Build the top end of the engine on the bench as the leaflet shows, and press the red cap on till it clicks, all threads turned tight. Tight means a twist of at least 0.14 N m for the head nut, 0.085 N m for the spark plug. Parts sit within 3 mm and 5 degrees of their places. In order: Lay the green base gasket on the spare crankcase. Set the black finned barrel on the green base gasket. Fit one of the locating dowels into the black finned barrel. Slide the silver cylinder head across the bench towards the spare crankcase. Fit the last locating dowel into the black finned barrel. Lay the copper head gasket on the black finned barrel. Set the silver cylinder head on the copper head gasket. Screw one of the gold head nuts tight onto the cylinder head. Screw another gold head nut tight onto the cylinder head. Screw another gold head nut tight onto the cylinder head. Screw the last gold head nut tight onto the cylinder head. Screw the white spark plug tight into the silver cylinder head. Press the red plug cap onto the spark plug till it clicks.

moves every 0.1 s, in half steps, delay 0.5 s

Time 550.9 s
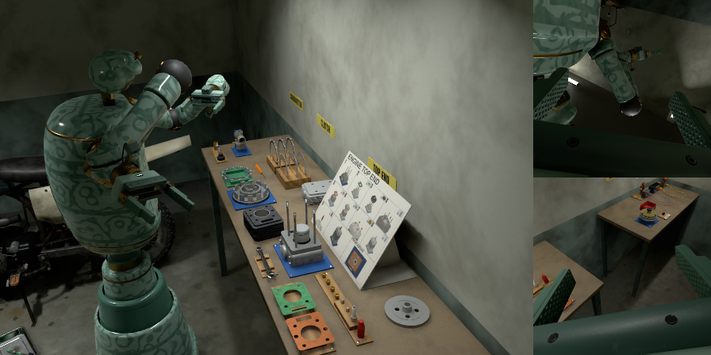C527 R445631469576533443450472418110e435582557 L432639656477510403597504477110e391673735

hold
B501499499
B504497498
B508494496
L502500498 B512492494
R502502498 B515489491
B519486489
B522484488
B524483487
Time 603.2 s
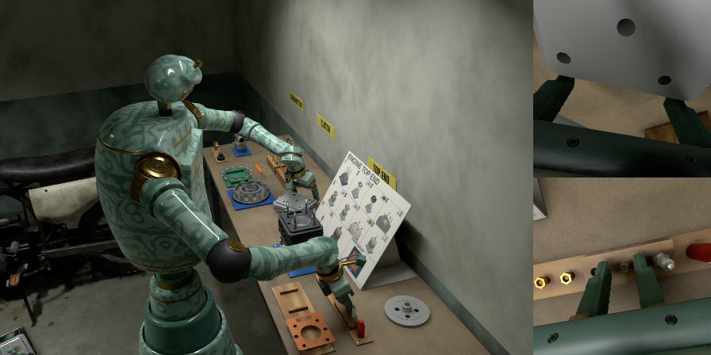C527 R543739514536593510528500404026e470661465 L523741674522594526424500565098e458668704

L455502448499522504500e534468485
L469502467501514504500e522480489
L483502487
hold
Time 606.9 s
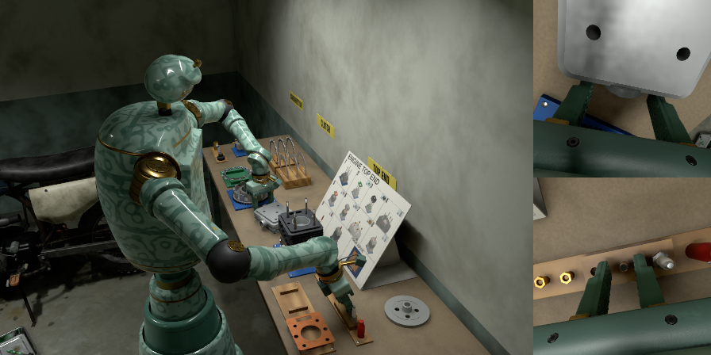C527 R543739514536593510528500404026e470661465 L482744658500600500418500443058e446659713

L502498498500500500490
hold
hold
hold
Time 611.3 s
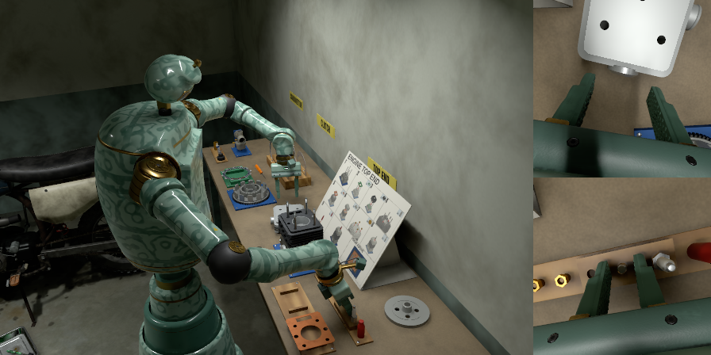C527 R543741513536593510528500404026e470662466 L506731659501597474400500497058e450654713

hold
R497476505
R494450511e500470490
R485428527
R476416544
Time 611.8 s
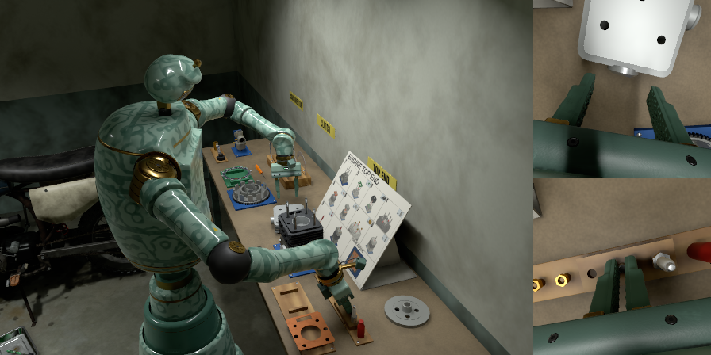C527 R543741513536593510528500404008e470662466 L506731659501597474400500497058e450654713

R470412553
R470408555
R470408555
R470410555
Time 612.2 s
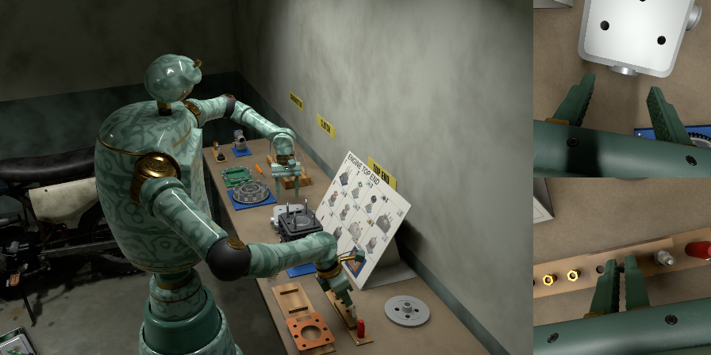C527 R542734515536593510528500404008e470659464 L506731659501597474400500497058e450654713

R467414562
R463420569
R458432578502500500500e536462536
R456444584
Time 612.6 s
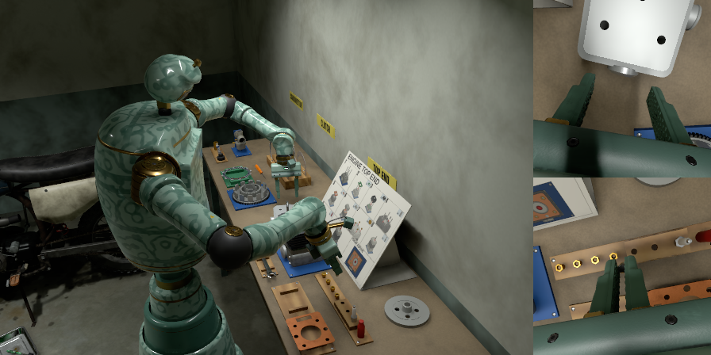C527 R535711528536593510528500404008e473649464 L506731659501597474400500497058e450654713

R452460589
R449474594
R447486594
R448496596
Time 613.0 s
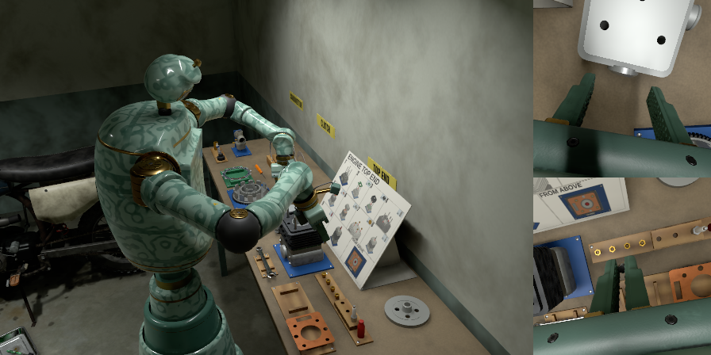C527 R529696540536593510527500404008e477643467 L506731659501597474400500497058e450654713

R450504596
R450514589500498500500
R464540566
R477564539
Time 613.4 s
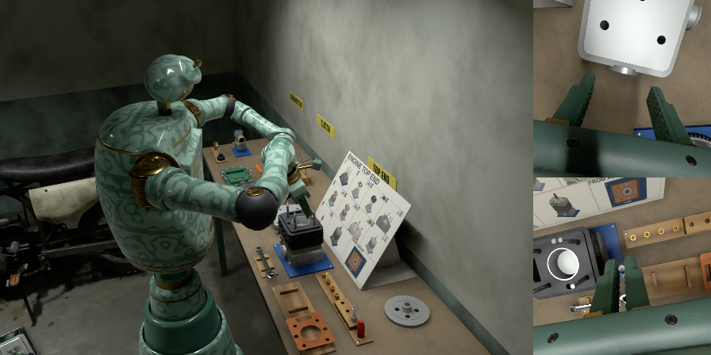C527 R518688560536593510527500404008e487637479 L506731659501597474400500497058e450654713

R489572515
R496564503e499532506
R500538498e499512504
hold
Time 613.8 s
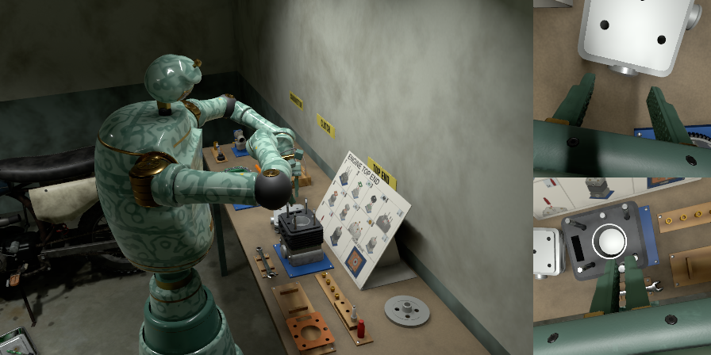C527 R507690580536593510528500404008e495637499 L506731659501597474400500497058e450654713

R498500500
hold
R500500498
R500506498
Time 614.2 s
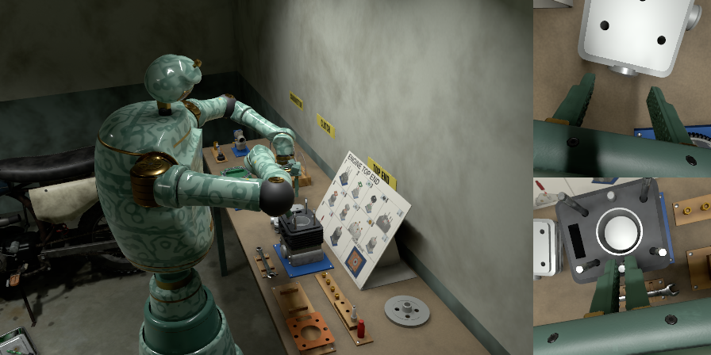C527 R505705583536593511528500404008e497645506 L506731659501597474400500497058e450654713

R499512496500502500500
R500514498
R500514498e500500500
R500514500e501496504
R500512500e502494500
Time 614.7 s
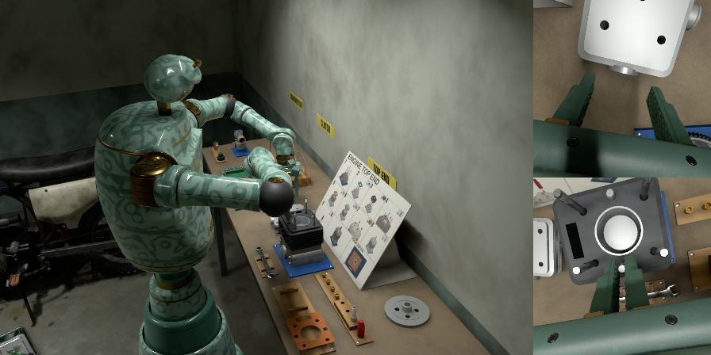C527 R505706583536593511528500404008e497645506 L506731659501597474400500497058e450654713

R500512500e501500504
Re500502500
hold
hold
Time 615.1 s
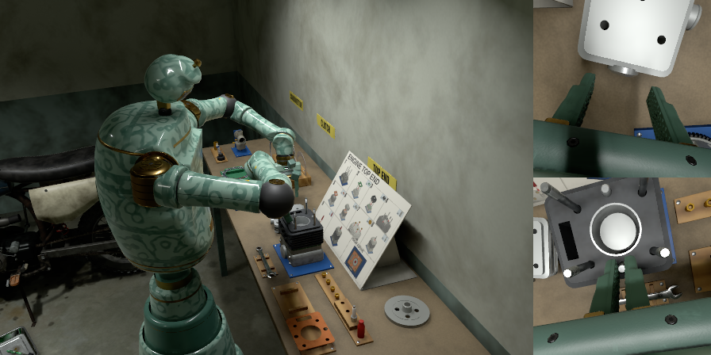C527 R505709583536593511527500404008e497646506 L506731659501597474400500497058e450654713

R498504500500500500510
R498498500500500500509
R500486502
R502474502
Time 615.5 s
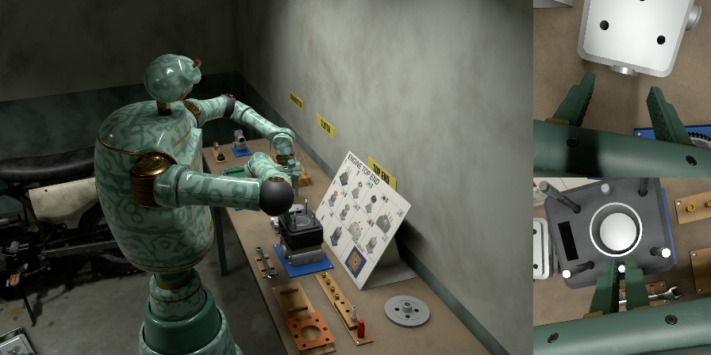C527 R505709583537592511527500404009e497645506 L506731659501597474400500497058e450654713

R504480501
R508490500500500502500
R508496500
hold
hold
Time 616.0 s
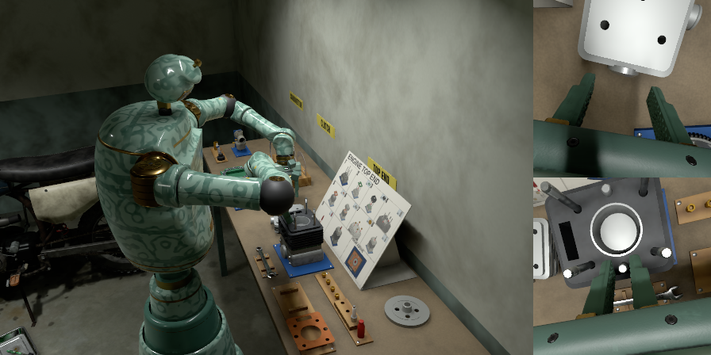C527 R505708583537592511527500404018e497644506 L506731659501597474400500497058e450654713

R498500500500500500482
hold
hold
hold
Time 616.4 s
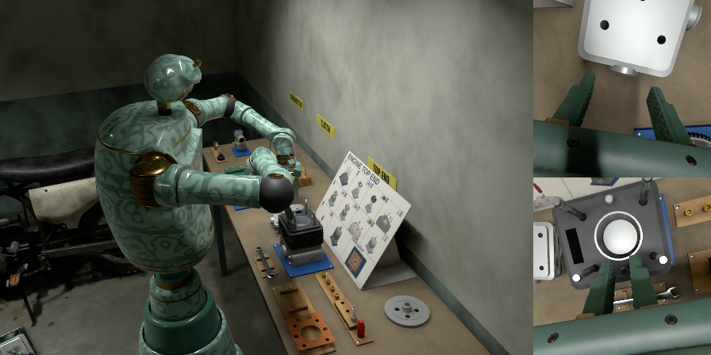C527 R507706583536593511527501404018e497643506 L506731659501597474400500497058e450654713

hold
R500502500
R500504500
R498508498
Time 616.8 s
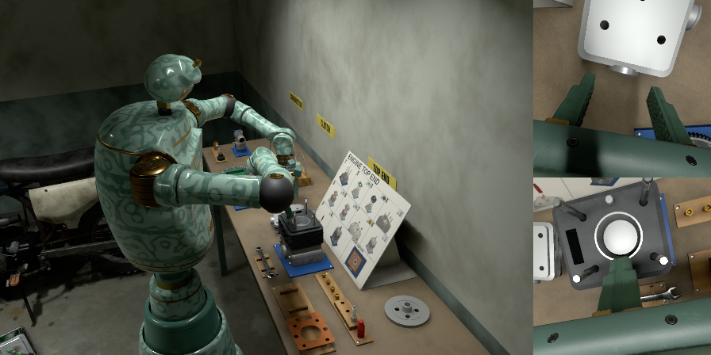C527 R507706583536593511527501404000e497643506 L506731659501597474400500497058e450654713

R498510498
R498512498
R498518498
R498524498
R500528498
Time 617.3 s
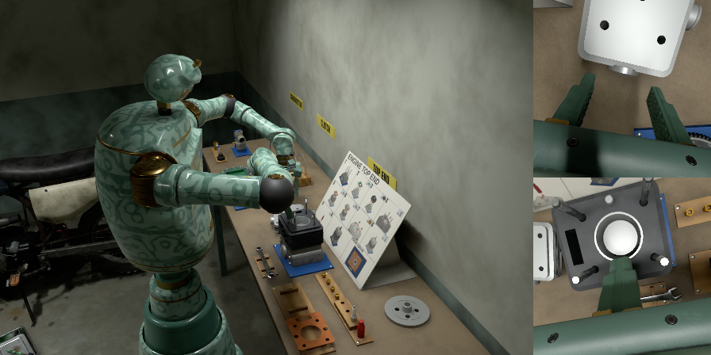C527 R507706583536593511527501404000e497643506 L506731659501597474400500497058e450654713

R500532498
R500534498
R498530498
hold
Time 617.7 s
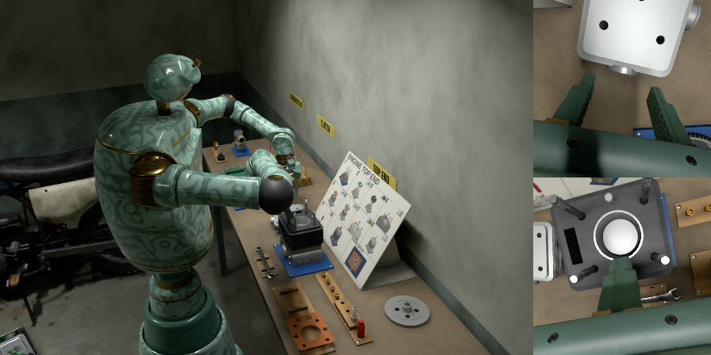C527 R506707583537592511527501404000e497644506 L505731659501597474400500497058e450654713

hold
R498498498
R498464498498500502500
R502422500502502500500
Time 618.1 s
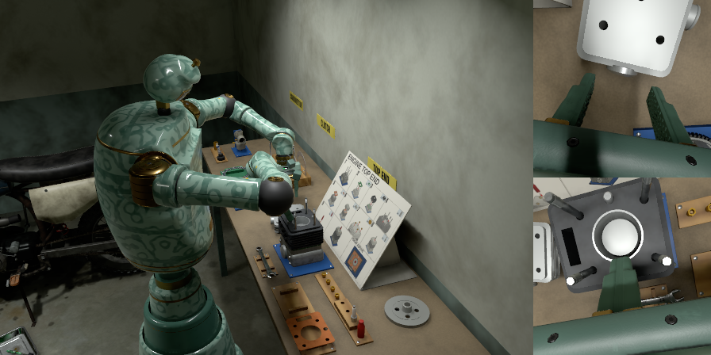C527 R507709583537592511527501404000e497645506 L505731659501597474400500497058e450654713

R500406488504506501540
R500442447509524513540
R506488407513544524540
R508514388516552529540
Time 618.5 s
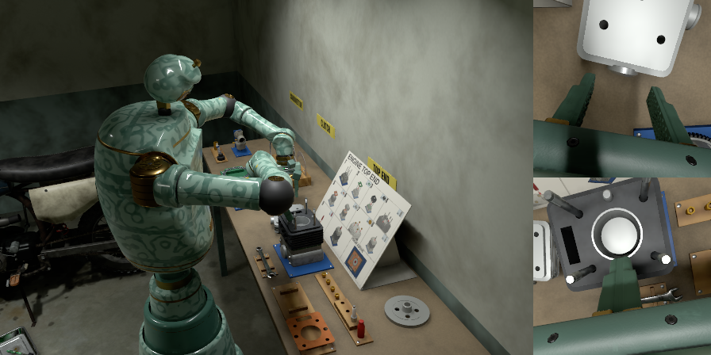C527 R507706583537592511527500404000e497643506 L506731659501597474400500497058e450654713

R506520389516554531540
R505520391516554531535
R507520391514554530500
R507520391514554530500
